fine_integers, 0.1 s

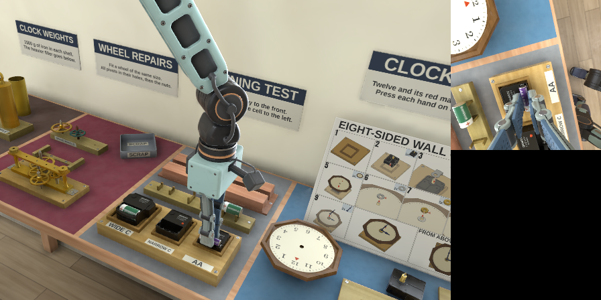R 497 -108 67, 0 -1 -100, -89 -46 0, 11. Camera 163 -526 575, 55 66 -51, 80 -60 9
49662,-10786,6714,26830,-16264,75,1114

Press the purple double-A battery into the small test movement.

49661,-10785,6695,26833,-16266,85,900
